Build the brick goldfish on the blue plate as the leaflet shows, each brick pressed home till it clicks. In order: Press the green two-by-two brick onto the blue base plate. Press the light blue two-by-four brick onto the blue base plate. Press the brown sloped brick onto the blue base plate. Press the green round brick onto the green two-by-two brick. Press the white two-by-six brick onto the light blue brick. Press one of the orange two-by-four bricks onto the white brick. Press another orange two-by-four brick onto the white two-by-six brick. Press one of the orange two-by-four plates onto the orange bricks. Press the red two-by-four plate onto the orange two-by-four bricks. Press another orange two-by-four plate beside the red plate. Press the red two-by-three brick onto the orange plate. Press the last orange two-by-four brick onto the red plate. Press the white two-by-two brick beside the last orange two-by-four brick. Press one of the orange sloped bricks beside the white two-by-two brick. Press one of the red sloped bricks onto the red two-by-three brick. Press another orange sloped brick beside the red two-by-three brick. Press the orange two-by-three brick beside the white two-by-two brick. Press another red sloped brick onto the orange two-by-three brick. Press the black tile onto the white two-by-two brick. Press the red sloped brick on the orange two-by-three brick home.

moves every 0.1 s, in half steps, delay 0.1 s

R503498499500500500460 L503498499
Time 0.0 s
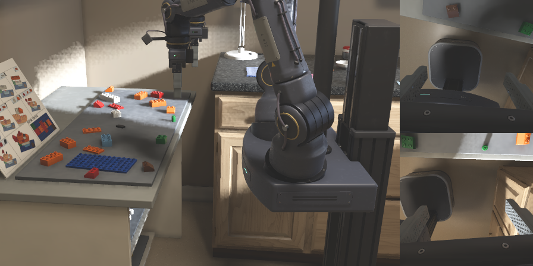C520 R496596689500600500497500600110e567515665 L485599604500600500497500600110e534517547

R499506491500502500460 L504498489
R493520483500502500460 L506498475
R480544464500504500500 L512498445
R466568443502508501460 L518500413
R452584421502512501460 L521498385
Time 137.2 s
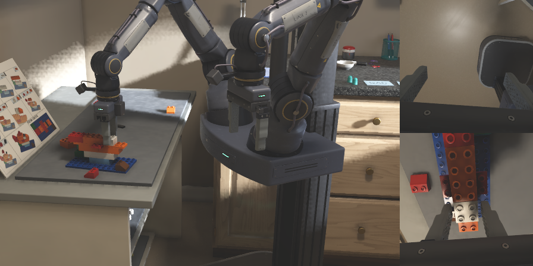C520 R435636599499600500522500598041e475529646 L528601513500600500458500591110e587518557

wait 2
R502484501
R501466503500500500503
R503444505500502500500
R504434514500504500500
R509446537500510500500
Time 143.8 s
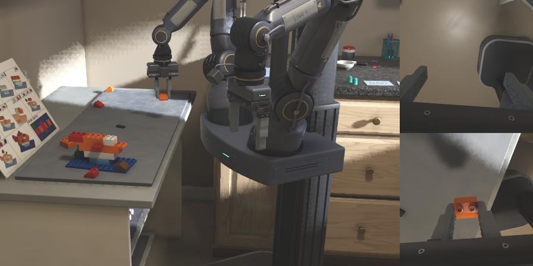C520 R464630699499600501595501531031e522518707 L528601513500600500458500591110e587518557

R471482362498460499500
R471492356499458497500
R473498358498458499500
R473500358498458499500
R471502356498458499500
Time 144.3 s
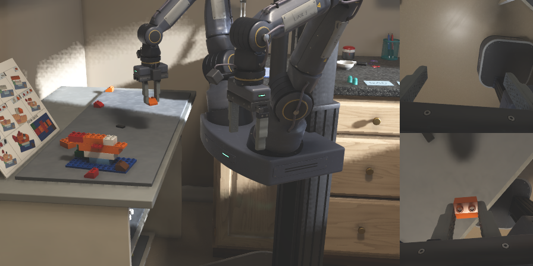C520 R457627664499600501578500563031e505515696 L528601513500600500458500591110e587518557

R470502353498458499500
R473502358498460499500
R473502358498460499500e444508395
R473502358498458499500
R471502356498456499500
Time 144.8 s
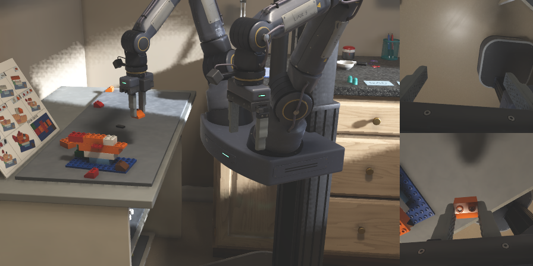C520 R450627628500600501550499586031e489516671 L528601513500600500458500591110e587518557

R471504362498460499500
R476504374498464499500
R482508401498470499500
R487514431498478499500
R492524466
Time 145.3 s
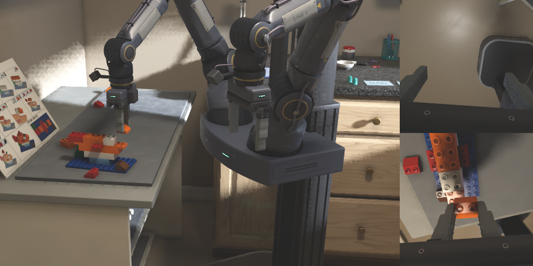C520 R444628598500600501523499597031e480524651 L528601513500600500458500591110e587518557

R497532489498496499500
R500526500
R501512503
hold
hold
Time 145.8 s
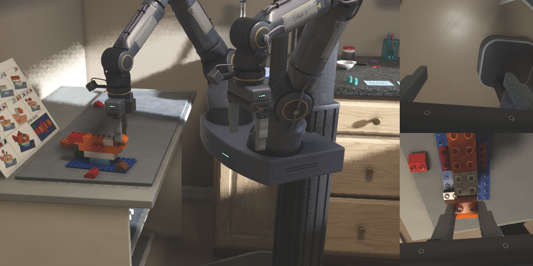C520 R443633597500600500521500598031e478526648 L528601513500600500458500591110e587518557

hold
hold
R501500504
hold
hold
R501498503
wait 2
R499500502
R497502503
R494504504499502502500
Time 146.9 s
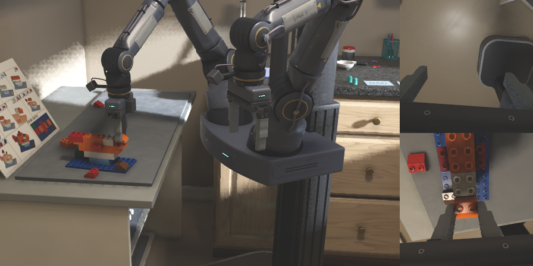C520 R443633597500600500521500598031e478526648 L528601513500600500458500591110e587518557

R497504503
R499506502
R501508503
R501506503
R501502503
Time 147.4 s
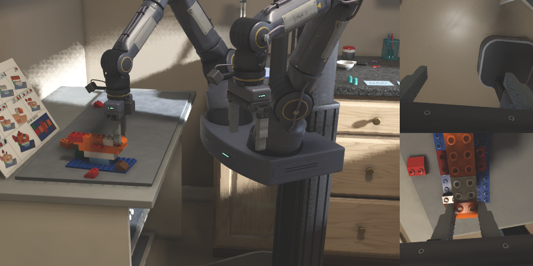C520 R442635597499600500522500598031e477527647 L528601513500600500458500591110e587518557

hold
hold
R501508503
R501512503
R503512503
hold
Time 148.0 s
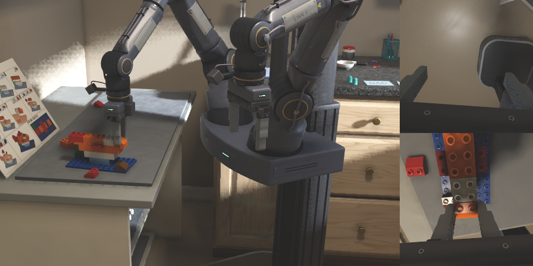C520 R442636597499600500522500598031e477527647 L528601513500600500458500591110e587518557

hold
R501502503
R501500503501500498510
R501498503
hold
hold
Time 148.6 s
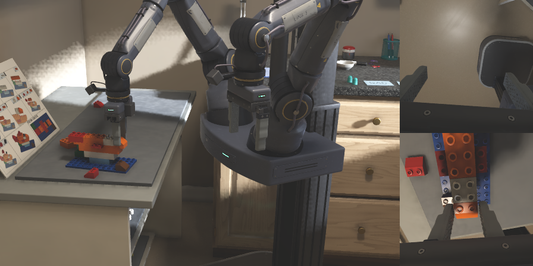C520 R442636597500600500522500598041e477527647 L528601513500600500458500591110e587518557

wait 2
R501484503
R500468500500500500507
R495452496
R487450487
R468464469
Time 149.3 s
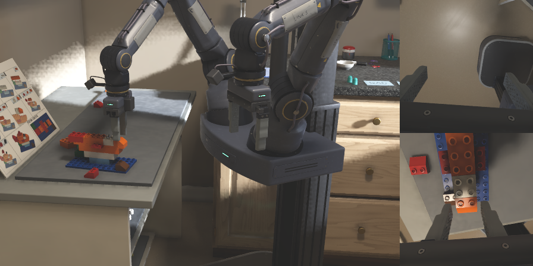C520 R442629597500600500522500598041e479525649 L528601513500600500458500591110e587518557

R449488450
R433514436
R428534430500502500500
R441560443
R462576462
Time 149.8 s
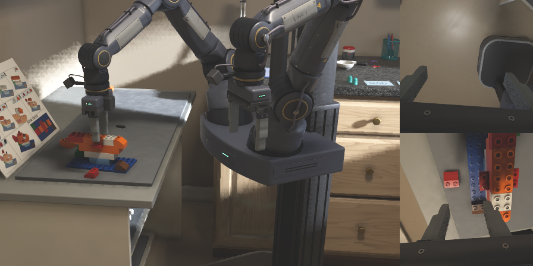C520 R427631582501600501523499597048e469539635 L528601513500600500458500591110e587518557

R482566484
R495546496
R499520502
hold
hold
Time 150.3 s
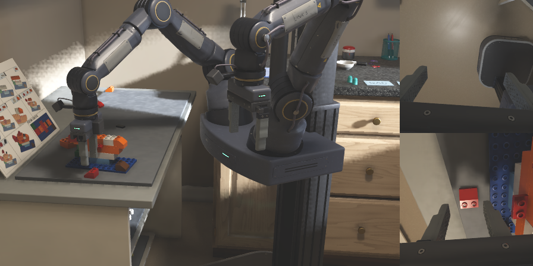C520 R423643578500600500523499597048e466545631 L528601513500600500458500591110e588518558

R503508503
R503520503497500501500
R501534503
R501538503
R501534503
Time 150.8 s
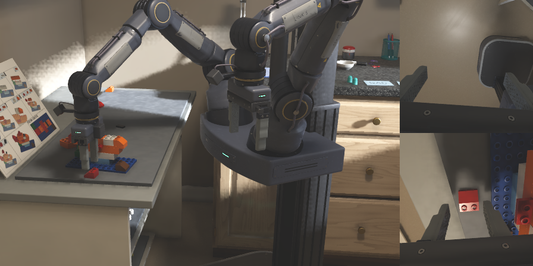C520 R423648578500600499523501597048e465548630 L528601513500600500458500591110e588518557

R501526503500500500460
R501514503500500500460
R501506503500500500460
hold
hold
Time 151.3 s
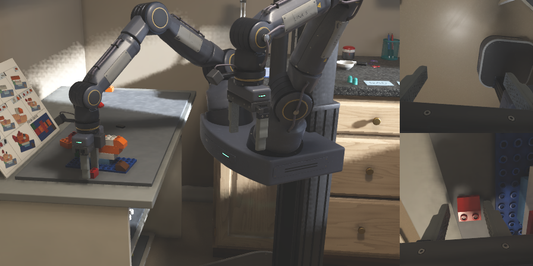C520 R424653578500600500523500597041e464550629 L528601513500600500458500591110e588518557

R501498503500500500466
hold
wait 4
R499484504500490500500
R498464508500476500500
R493434516500456500500
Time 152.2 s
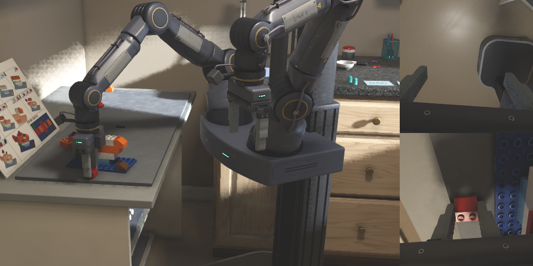C520 R423651579500600500518500598031e464548630 L528601513500600500458500591110e588518557

R489412522498436499500
R485402527500420500500
R484408529500412500500
R484430529500410500500
R486456529500410500500
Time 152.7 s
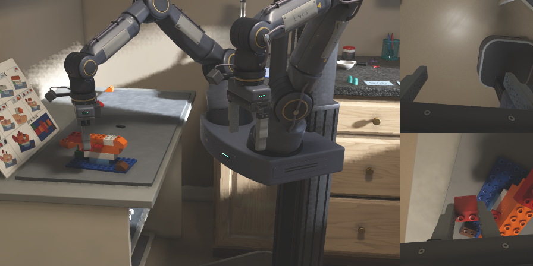C520 R420630584500600499455501589031e464540643 L528601513500600500458500591110e587518557

R487478527500410500500
R484492529500410500500
R484498529500408500500
R484500529500408500500
R486500529500410500500
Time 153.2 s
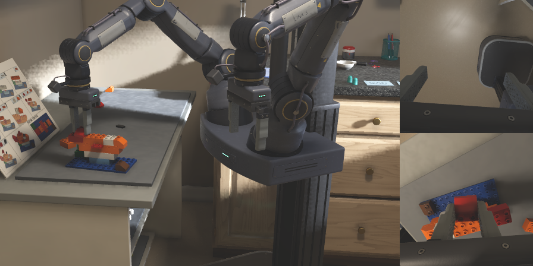C520 R416626591501600499404501530031e459540651 L528601513500600500458500591110e587518557

R484498529500408500500
R484498529500408500500
R484498529500410500500
R484500529500408500500
R485498527500410500500
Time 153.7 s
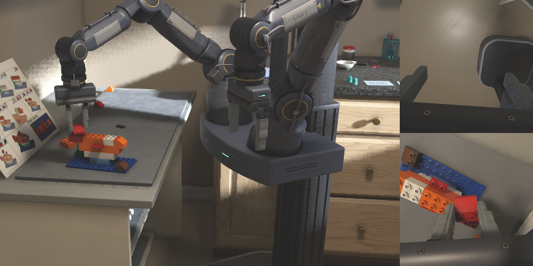C520 R412626598501600500413501451031e455543659 L528601513500600500458500591110e588518557

R484498529499410502500
R487498527499414502500e483514532
R490500524500426500500e485516527
R492502518501444498500
R494506511500466500500
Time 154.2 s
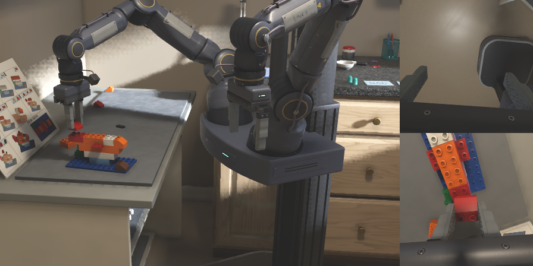C520 R408626604500600501467501405031e452546665 L528601513500600500458500591110e588518557

R498512506500484500500
hold
R502504501
hold
hold
hold
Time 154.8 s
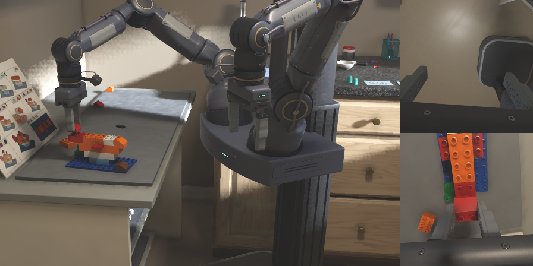C520 R407628605501600501478501402031e451547666 L528601513500600500458500591110e588518558

R501504503497498501500
R501508503
R501510503
R502508501499500502500
R502506501
hold
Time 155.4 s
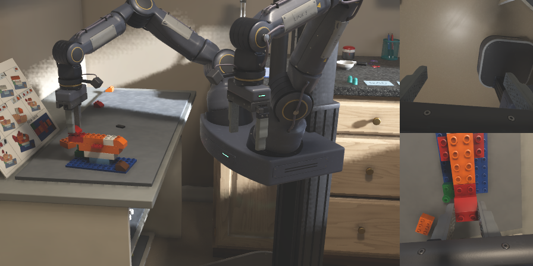C520 R407630605499600500479500402031e451547666 L528601513500600500458500591110e588518557

hold
R501508503
R503514503
R503514503
hold
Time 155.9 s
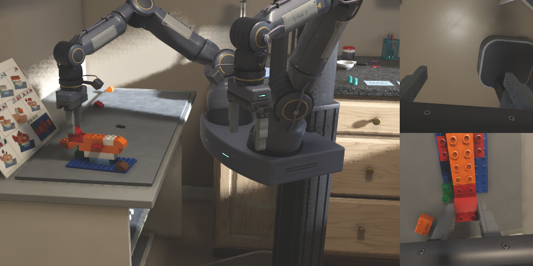C520 R407631605499600499479499402031e451547666 L528601513500600500458500591110e587518557

hold
R504510501
hold
hold
R504512501
hold
hold
R504514501
hold
hold
R504516501
hold
R506518502
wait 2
R504508501
R502500501
R502498501
hold
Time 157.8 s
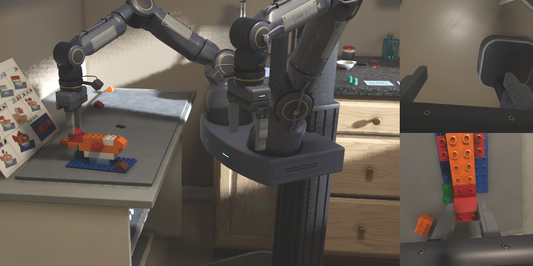C520 R407631605499600500479500402031e451548666 L528601513500600500458500591110e587518557

hold
hold
R503498503500500500510
hold
R501498503
hold
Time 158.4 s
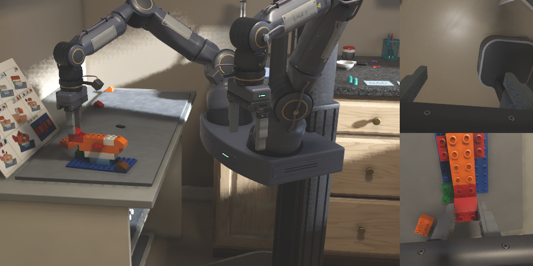C520 R407631605499600500479500402031e451547666 L528601513500600500458500591110e588518557

hold
hold
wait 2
R502500501499500497500
R504500499499500497460
hold
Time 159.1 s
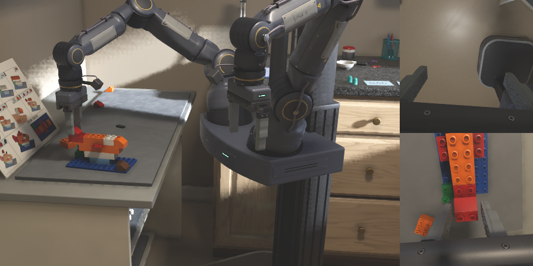C520 R407631605500600499479500402041e450548666 L528601513500600500458500591110e588518558

hold
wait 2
R501500503
hold
hold
R502504501
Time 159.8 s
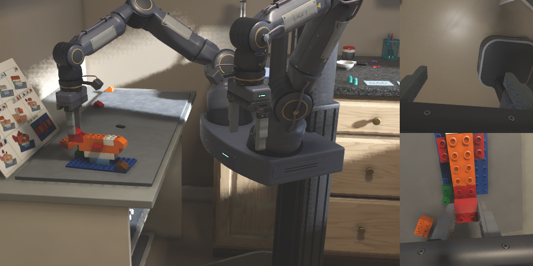C520 R408631605500600499479499402031e450548666 L528601513500600500458500591110e588518558

R502508501
R504510501
R504514501
hold
hold
R504518501
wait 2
R504522501
hold
R506524502
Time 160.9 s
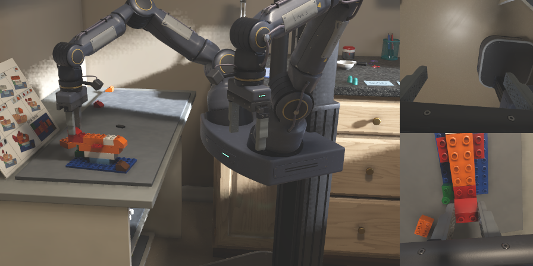C520 R407631605500600499479499402031e450548666 L528601513500600500458500591110e587518557

R506522502
hold
hold
R504512501
R504502501501500498510
R504500501
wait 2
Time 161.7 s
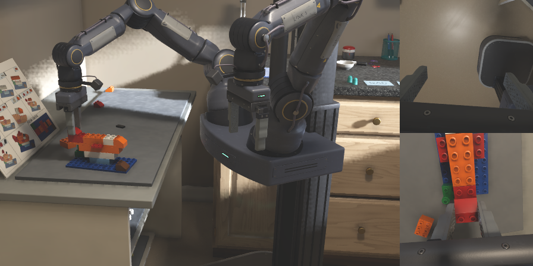C520 R408631605501600500479500402041e450548666 L528601513500600500458500591110e588518557

hold
hold
R499482502
R501462503
R502440507499504502503
R501432517500510500500
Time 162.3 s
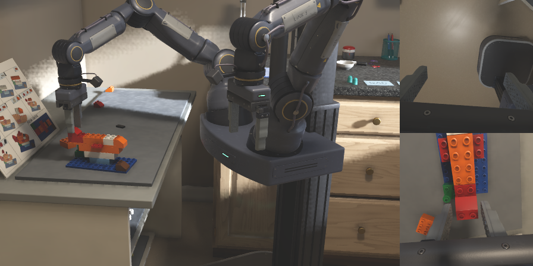C520 R408627605501600500479500402041e452545667 L528601513500600500458500591110e588518558

R497448547499522497500
R495472580499538496500
R493492618499554496500
R494496633497564495500
R492498647496572494500
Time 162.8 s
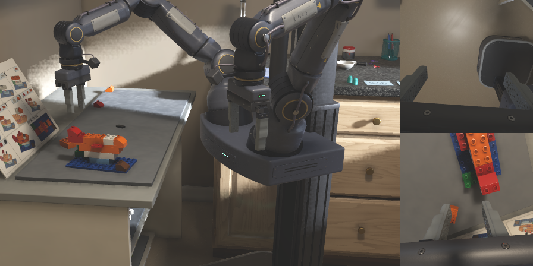C520 R406618623502600498450500414044e459537681 L528601513500600500458500591110e588518557

R492498647496572494500
R491500644495570496500
R491500644495572496500
R491498642495570496500
R490498646494570498500
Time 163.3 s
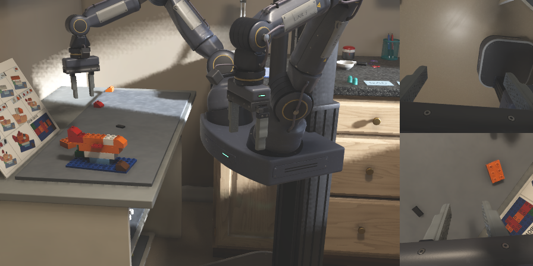C520 R404618661503600491408500462044e470532697 L528601513500600500458500591110e587518557

R488498646494570500500
R490500646494572500500
R489500642494570500500
R489498644494570500500
R486498645493570502500
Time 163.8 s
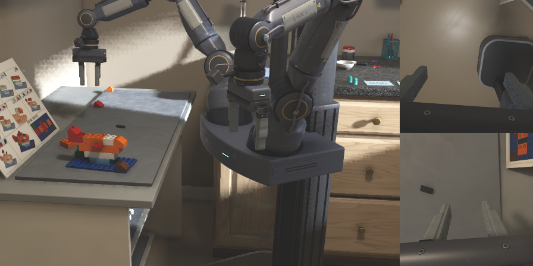C520 R400618698496599485403500524044e476531706 L528601513500600500458500591110e587518557

R488498647494570504500
R487498649496572505500
R488500646496570505500
R489506644496570505500
R489514650496572505500
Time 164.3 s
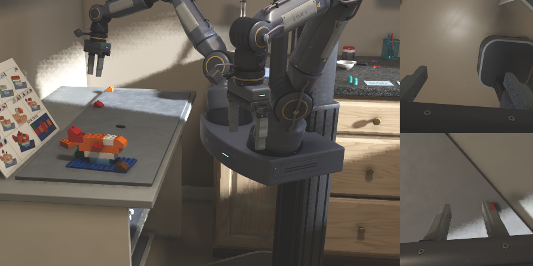C520 R397618736484598486436500577044e474538714 L528601513500600500458500591110e587518557

R487540649498570508500
R488570646499568508500
R489594642500568506500
R490596627500560506500
R493578592500544506500
